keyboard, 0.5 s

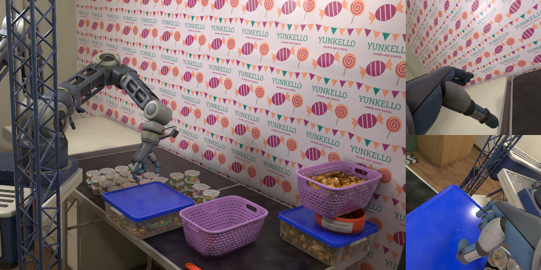R -141 540 1367, 29 95 -5, -73 19 -65, 37, tips 13 7 92, 12 77 93, 6 37 62, -8 34 55. L -505 491 1880, 52 75 40, -18 56 -81, 81, tips 13 11 103, 18 -89 104, 3 -89 105, -11 -90 102. Camera 688, 2 27 96, 100 -7 0

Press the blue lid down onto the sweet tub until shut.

R> d12 r43 w9 l6 x3
